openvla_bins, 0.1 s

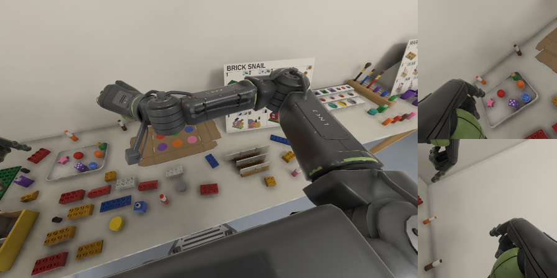R -254 -85 408, -42 -3 91, -81 -44 -39, 72, tips 15 -12 123, 16 105 124, 6 44 74, -10 40 67, -21 39 59. L -503 69 359, 0 63 78, 26 75 -61, 72, tips 15 12 123, 16 -105 124, 6 -44 75, -10 -40 67, -21 -39 60. Base. Head -15 51. Camera 520, 0 -63 -78

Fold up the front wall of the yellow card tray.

135 138 135 103 141 140 190 128 128 128 128 128 128 128 128 128 128 128 128 128 128 128 128 128 128 128 128 128 190 128 128 128 128 128 128 128 128 128 128 128 128 128 128 128 128 128 128 128 128
